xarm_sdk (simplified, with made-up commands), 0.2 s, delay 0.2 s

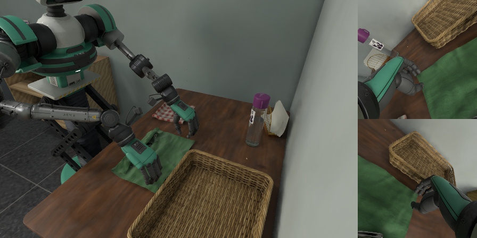R 627 -249 53, 0 1 -100, 100 -4 0, 27, tips 15 26 125, 21 68 125, 4 68 125, -13 68 122, -27 70 109. L 638 -4 54, 0 1 -100, -100 3 0, 28, tips 15 -26 124, 21 -69 125, 4 -68 125, -13 -69 122, -28 -71 109. Base. Camera 944 -634 589, -39 74 -55, 89 46 -2
right.set_servo_cartesian([626.9, -248.9, 52.5, 179.9, -0.3, 87.8])
right.set_gripper_position(238)
right.move_thumb(14.6, 26.1, 124.7)
right.move_index(21.1, 68.0, 125.1)
right.move_middle(4.1, 68.1, 125.1)
right.move_ring(-12.6, 68.4, 121.6)
right.move_little(-27.0, 70.5, 109.0)
left.set_servo_cartesian([637.6, -4.4, 53.7, 179.8, 0.3, -91.6])
left.set_gripper_position(247)
left.move_thumb(14.8, -25.6, 124.4)
left.move_index(21.1, -68.5, 125.3)
left.move_middle(4.1, -68.4, 125.1)
left.move_ring(-12.8, -68.8, 121.8)
left.move_little(-27.9, -70.8, 109.3)
base.move(0.0, 0.0, 0.0)

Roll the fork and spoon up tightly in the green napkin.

right.set_servo_cartesian([629.0, -249.8, 17.0, 179.4, -0.3, 88.4])
right.set_gripper_position(369)
right.move_thumb(14.6, 18.7, 124.7)
right.move_index(21.1, 75.1, 125.0)
right.move_middle(4.1, 75.7, 125.1)
right.move_ring(-12.6, 75.0, 121.6)
right.move_little(-27.0, 77.6, 108.9)
left.set_servo_cartesian([639.9, -3.9, 16.9, 179.9, 0.3, -91.5])
left.set_gripper_position(363)
left.move_thumb(14.8, -18.5, 124.3)
left.move_index(21.1, -75.2, 125.3)
left.move_middle(4.1, -75.0, 125.1)
left.move_ring(-12.8, -75.8, 121.8)
left.move_little(-27.8, -77.3, 109.2)
base.move(0.1, -0.2, 0.0)
